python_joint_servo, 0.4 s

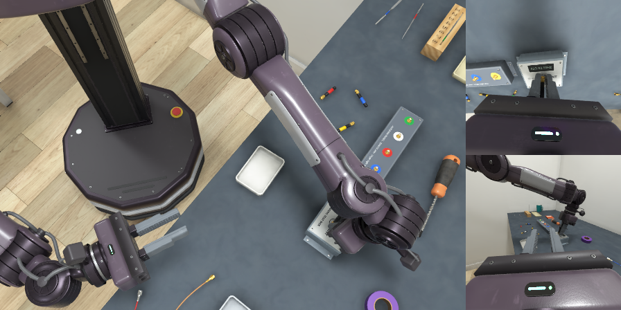R joints 69 6 -109 45 29 62 -98, 554 170 195, -25 97 0, 96 25 12, 24. L joints 64 21 10 13 20 -95 164, 588 472 52, -25 -13 -96, 46 -89 0, 10. Torso joints 752. Camera 736 222 869, -38 9 -92, 22 98 0
right.servo_j([1.209, 0.101, -1.909, 0.777, 0.507, 1.088, -1.707])
right.gripper.move(0.024)
left.servo_j([1.112, 0.370, 0.170, 0.226, 0.357, -1.654, 2.855])
left.gripper.move(0.010)
torso.move(0.752)

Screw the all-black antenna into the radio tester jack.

right.servo_j([1.208, 0.101, -1.907, 0.774, 0.507, 1.090, -1.707])
left.servo_j([1.103, 0.373, 0.180, 0.239, 0.324, -1.659, 2.895])
left.gripper.move(0.000)
